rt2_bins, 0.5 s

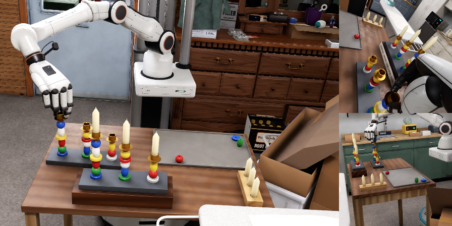R 625 -407 200, 0 6 -100, 71 70 4, 8, tips 16 45 177, 25 86 178, 9 64 99, -14 59 88, -31 58 80. Camera 1935 -219 874, -88 14 -45, 12 99 8

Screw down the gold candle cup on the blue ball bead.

0 128 128 128 128 128 128 227 122 115 130 131 140 130 128 128 128 128 128 128 128 128 128
